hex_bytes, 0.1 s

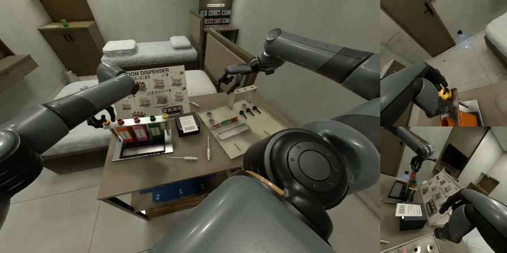R 161 324 530, -33 94 -6, -89 -29 35, 19, tips 17 22 124, 26 72 125, 6 44 75, -13 40 67. L -373 405 395, 0 100 0, 85 0 53, 34, tips 17 -22 123, 26 -72 124, 6 -72 124, -13 -40 67. Base. Head -38 48. Camera 566, 0 74 67, 100 0 0

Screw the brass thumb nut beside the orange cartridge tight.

800800800800800800CC58008008008008008008008008008008008008008008007FE7FF769ACF8007F37FA800800800800800800800800800800800800800800
